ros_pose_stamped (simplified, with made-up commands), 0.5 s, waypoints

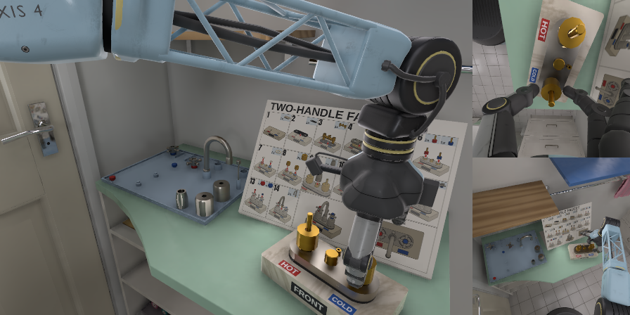R 642 -335 925, 0 0 -100, 100 5 0, 45, tips 0 -35 176, 30 125 157, 0 33 178, -30 124 157. Camera 249 -393 1250, 72 56 -40, 61 -79 -1
pose: {position: {x: 0.6418, y: -0.3350, z: 0.9250}, orientation: {x: -0.691, y: -0.723, z: 0.000, w: 0.003}}
gripper: {position: 0.0449}
thumb: {thumb_x: 0.0000, thumb_y: -0.0353, thumb_z: 0.1759}
index: {index_x: 0.0303, index_y: 0.1247, index_z: 0.1568}
middle: {middle_x: 0.0000, middle_y: 0.0329, middle_z: 0.1780}
ring: {ring_x: -0.0303, ring_y: 0.1244, ring_z: 0.1568}

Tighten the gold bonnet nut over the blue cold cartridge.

pose: {position: {x: 0.6417, y: -0.3351, z: 0.9250}, orientation: {x: -0.423, y: -0.906, z: 0.001, w: 0.002}}
gripper: {position: 0.0367}
thumb: {thumb_x: 0.0000, thumb_y: -0.0304, thumb_z: 0.1754}
index: {index_x: 0.0303, index_y: 0.1237, index_z: 0.1578}
middle: {middle_x: 0.0000, middle_y: 0.0273, middle_z: 0.1775}
ring: {ring_x: -0.0303, ring_y: 0.1238, ring_z: 0.1575}
